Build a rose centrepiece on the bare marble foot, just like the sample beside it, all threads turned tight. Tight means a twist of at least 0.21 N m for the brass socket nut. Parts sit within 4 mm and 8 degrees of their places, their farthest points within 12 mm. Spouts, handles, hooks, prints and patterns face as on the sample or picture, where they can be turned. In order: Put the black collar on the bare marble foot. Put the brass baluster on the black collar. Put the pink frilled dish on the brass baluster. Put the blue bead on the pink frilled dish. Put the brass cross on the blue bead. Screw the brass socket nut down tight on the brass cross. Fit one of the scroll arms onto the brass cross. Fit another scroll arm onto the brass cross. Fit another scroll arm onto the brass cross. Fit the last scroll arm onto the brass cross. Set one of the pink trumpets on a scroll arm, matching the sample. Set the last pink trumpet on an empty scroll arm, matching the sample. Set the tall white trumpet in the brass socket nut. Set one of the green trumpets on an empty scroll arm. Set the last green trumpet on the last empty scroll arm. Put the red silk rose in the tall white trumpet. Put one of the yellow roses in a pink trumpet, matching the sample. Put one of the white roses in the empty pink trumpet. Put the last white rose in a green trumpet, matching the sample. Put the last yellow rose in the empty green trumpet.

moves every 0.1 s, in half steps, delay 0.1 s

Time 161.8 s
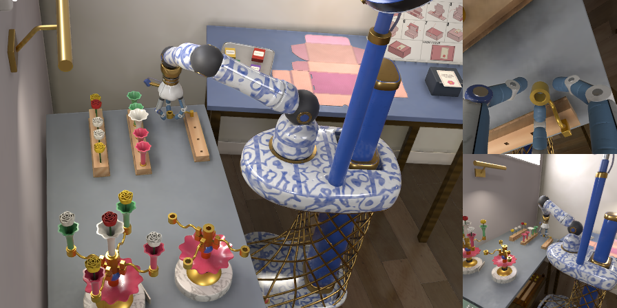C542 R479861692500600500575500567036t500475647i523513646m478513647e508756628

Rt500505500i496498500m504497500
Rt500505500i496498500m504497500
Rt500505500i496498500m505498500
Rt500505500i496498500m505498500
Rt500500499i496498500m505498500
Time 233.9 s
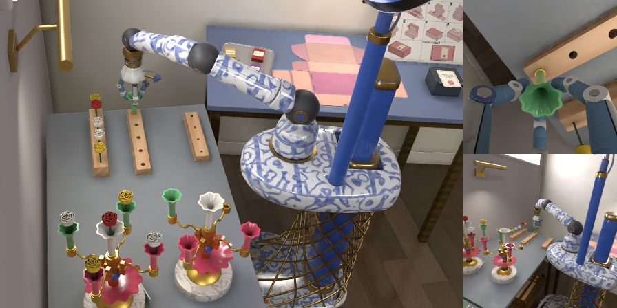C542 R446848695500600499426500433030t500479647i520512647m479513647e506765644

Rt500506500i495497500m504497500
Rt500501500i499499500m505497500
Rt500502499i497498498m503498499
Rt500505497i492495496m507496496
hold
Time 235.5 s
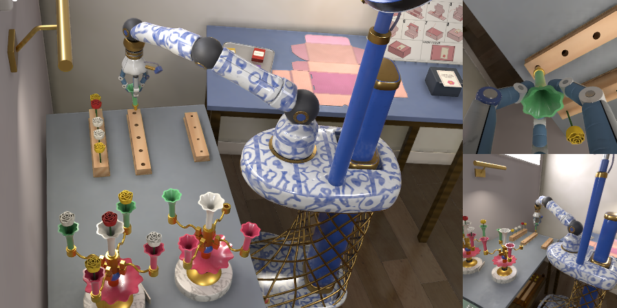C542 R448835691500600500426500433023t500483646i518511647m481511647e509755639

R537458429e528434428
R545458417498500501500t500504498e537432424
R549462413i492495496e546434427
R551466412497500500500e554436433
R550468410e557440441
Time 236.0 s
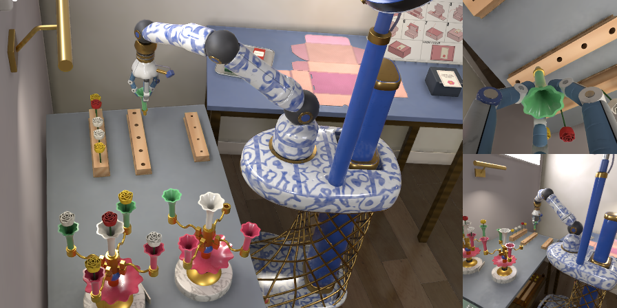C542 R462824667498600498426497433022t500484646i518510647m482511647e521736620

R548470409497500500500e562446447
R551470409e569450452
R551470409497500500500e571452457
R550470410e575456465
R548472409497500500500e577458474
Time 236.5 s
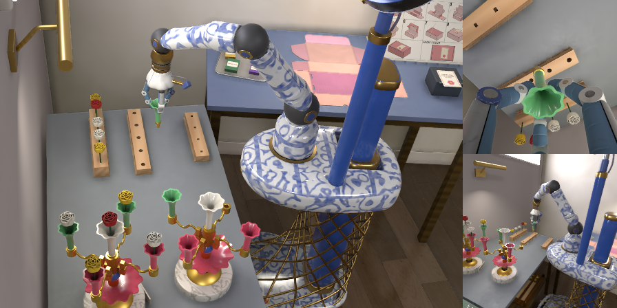C542 R475817644497600497426495433022t500484646i518510647m482511647e541722608

R548472409e581462484
R550470410497500500500e583464492
R551470409
R550470407498500501500
R550470407
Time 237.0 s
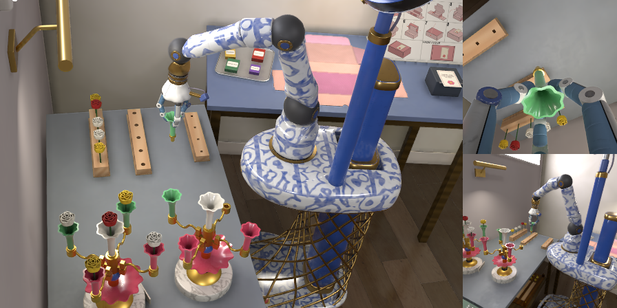C542 R489810619495600495426493433022t500484646i518510647m482511647e564712608

R550470410497500500500
R550472410497500500500
R550472410497500500500t500503499i492497496m508497496
R551470409496500501500
R550472410
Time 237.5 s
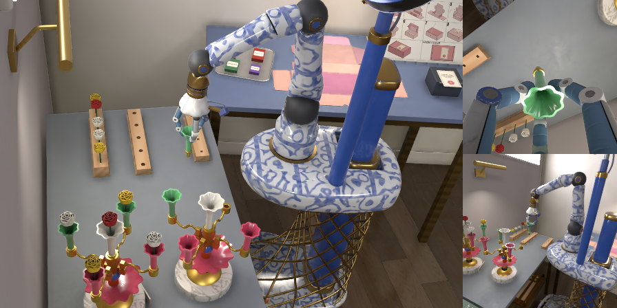C542 R504801592494600494426491433023t500484646i518511646m482511646e576708626

R550472410497500500500
R550472407498500501500
R551474409
R551476409496500501500
R551478409
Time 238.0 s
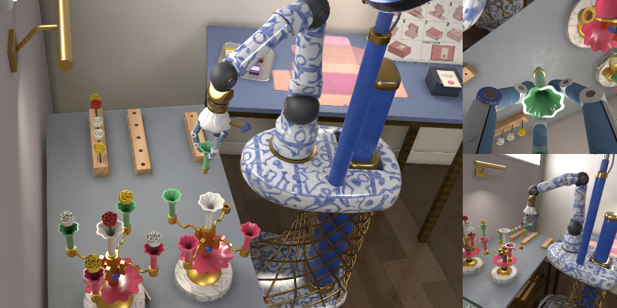C542 R518794567492599493426489433023t500484646i517511646m482511646e578707627

R550480410
R548486412497500500500
R541498425
R533508443
R518516466
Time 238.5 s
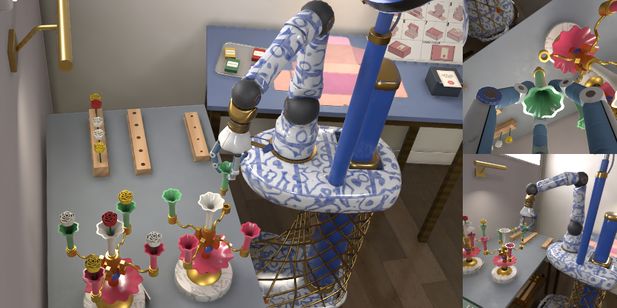C542 R529793547492599492426489433023t500484646i517511646m482511646e580708617

R508520485
R502512496
R500502500
hold
hold
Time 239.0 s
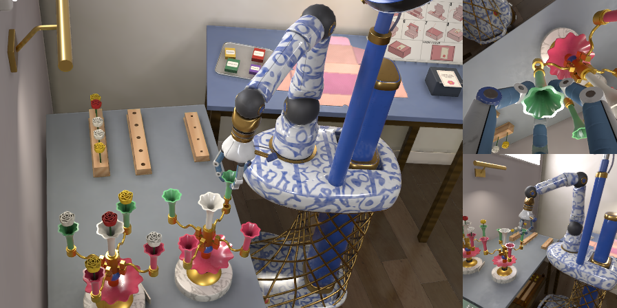C542 R530796546492599492426489433023t500484646i517511646m482511646e580708614

R500506500
R500514500499500498500
R500516500
R498514501
R498516501e507502486
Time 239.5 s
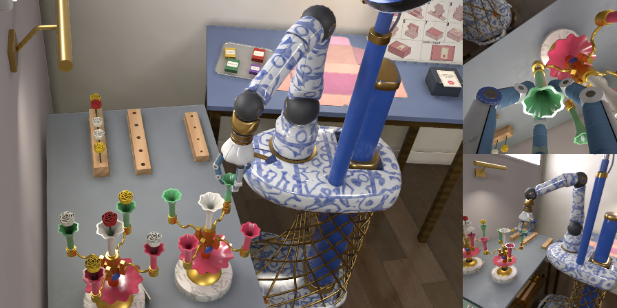C542 R530799546493599491426489433023t500484646i517511646m482511646e580708613

R500520500
R500520497
R498518501
R500510500
R500502500
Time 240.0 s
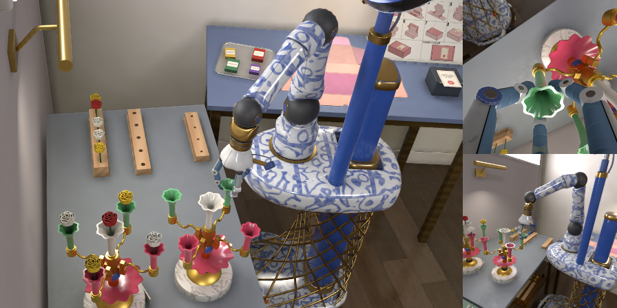C542 R530804546493599491426489433023t500484646i517511646m482511646e581709610

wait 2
Rt500501500i496498499m505499499
R500500500t500499500i499500500m501500500
Ri501500500m499500500
Rt500498500i501501500m498501500
Rt500498500i502501500
Rt500497500i502502500m498502500
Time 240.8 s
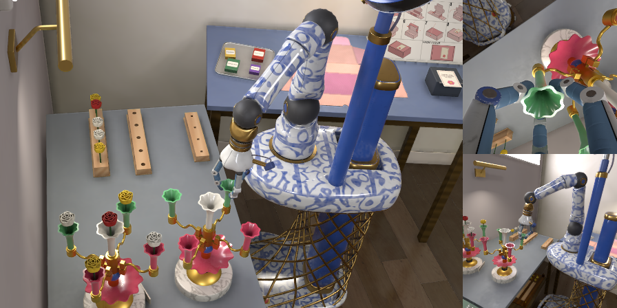C542 R530804546493599491426489433027t500481646i520512647m480512647e581709610

Rt500490500i507504500m493504500
Rt500484500i512506500m488507500
Rt500483500i513507500m487507500
Ri509504500m492504500
hold
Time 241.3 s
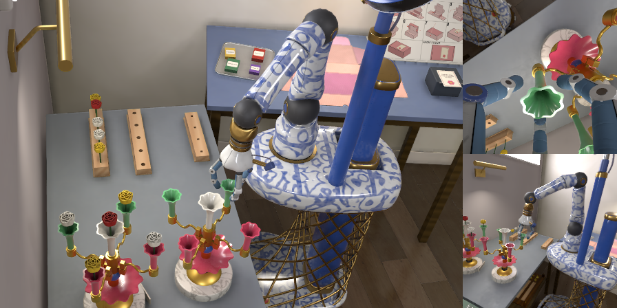C542 R530804546493599491426489433058t500463646i532519647m468519647e581709610

hold
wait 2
R500484500
R500468500t500502501i497499500m503499500
R498454504t500504501i496498500m504498500
R494450508t500504500
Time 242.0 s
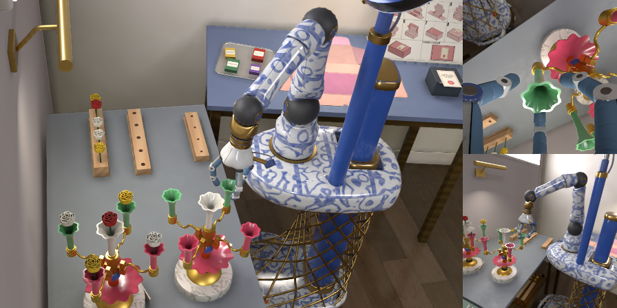C542 R530799546493599491426489433059t500463647i532518647m468519647e580708613

R486454517t500504499i495497499m504497499
R478466527501502502500t500502500i499499500m501499500
R467476539501506502500
R456482548501508502500
R447490561503510500500
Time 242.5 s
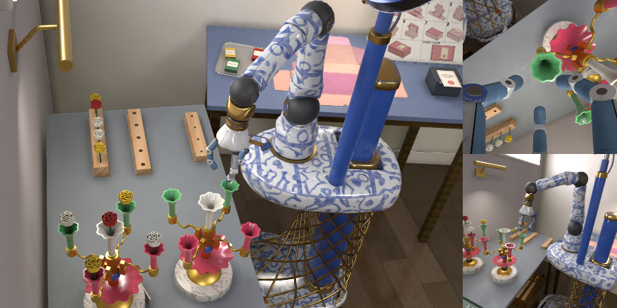C542 R522789555492599491424488436050t500467647i529516647m471517647e579708620

R439498570501512502500
R433506576501516502500
R430512581501518502500
R428516579503518503500
R431516580503518503500
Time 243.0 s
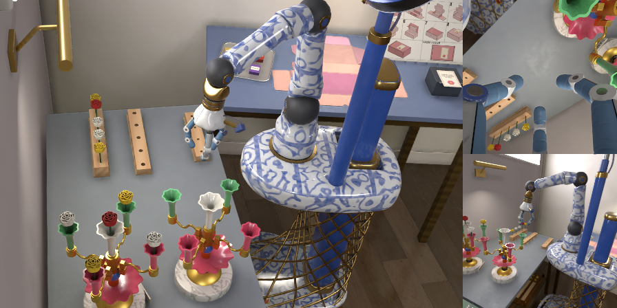C542 R505790573490599493417488446050t500467647i529516647m471517647e577708621

R430518581503518503500
R430518581503518503500e483508452
R428518579501518504500e475512445
R430518578501518504500e463516447
R430518581501518504500e451520455
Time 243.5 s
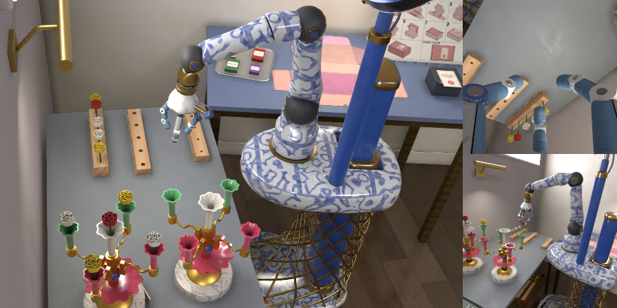C542 R486795595487599496409486461050t500467647i529516647m471517647e570711608

R430518581501516504500
R428520579501516504500
R430520578501518504500
R431518580502518506500
R430518581502518506500
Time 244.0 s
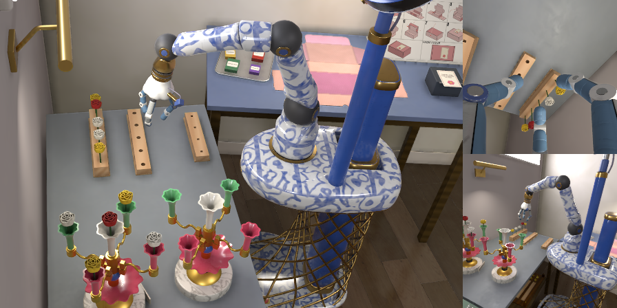C542 R466801617484599499404484477050t500467647i529516647m471517647e551718601

R428518579500518506500
R430518578500516506500
R430518578500516506500e426546518
R430520578500518506500
R430522578500518506500
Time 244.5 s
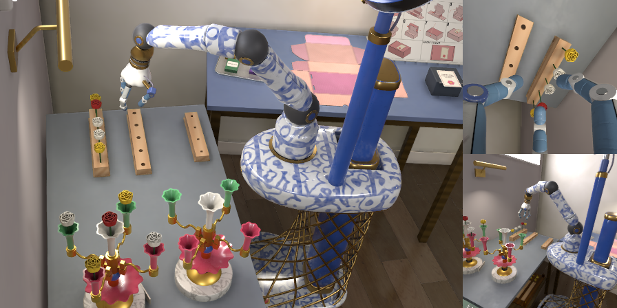C542 R447806640481598502402481493050t500467647i529516647m471517647e529731606

R431524577500518506500
R433528573500516506500
R433534570500516506500
R440538562500514506500
R448540553500510506500
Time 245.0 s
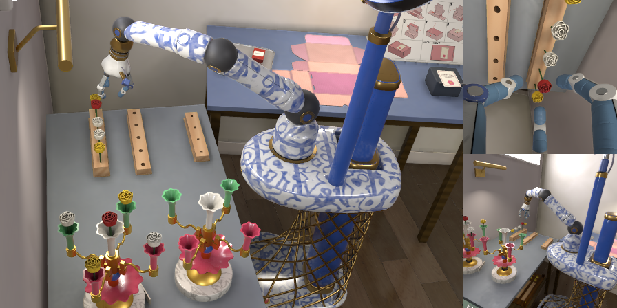C542 R428814661478598505403478508050t500467647i529516647m471517647e512748621

R459542538501506504500
R468544527501504504500
R478540514
R490532506
R496518501
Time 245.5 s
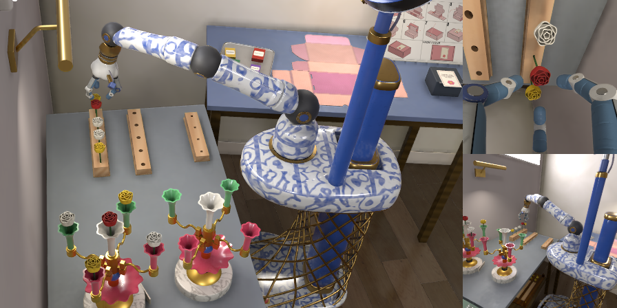C542 R419826669477597506404476513050t500467647i529516647m471517647e506759629

hold
hold
hold
R497510500
R496522501
R493532501
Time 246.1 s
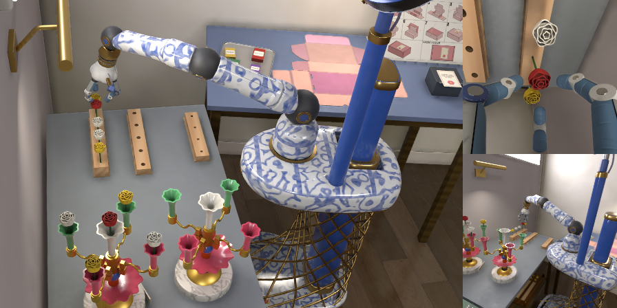C542 R418829669476597506404475512050t500467647i529516647m471517647e506761629

R493536501
R491532502
R494524502e490524501
R497512500e493514498
R499504498
